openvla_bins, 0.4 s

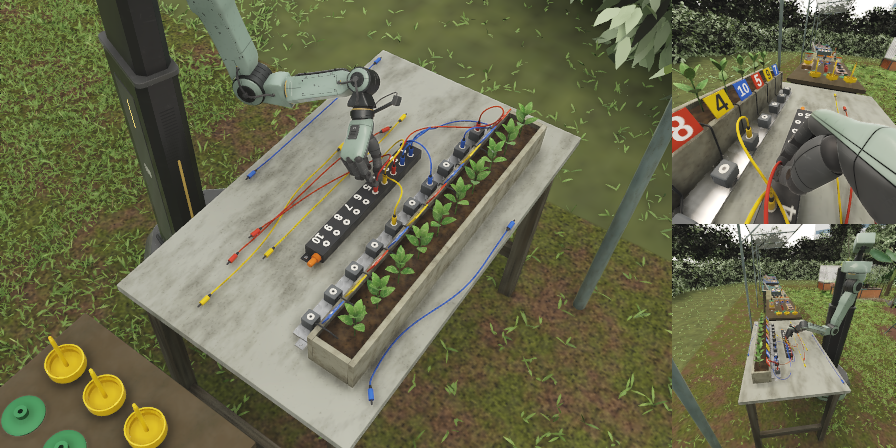R 106 -121 1896, 40 78 48, -59 62 -51, 0, tips 21 46 148, 23 66 150, 8 53 81, -13 49 73. Base. Camera 2270, 0 -63 -77

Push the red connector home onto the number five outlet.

127 133 134 128 128 128 0 127 125 129 127 131 129 128 128 125 128 129 124 128 128 128
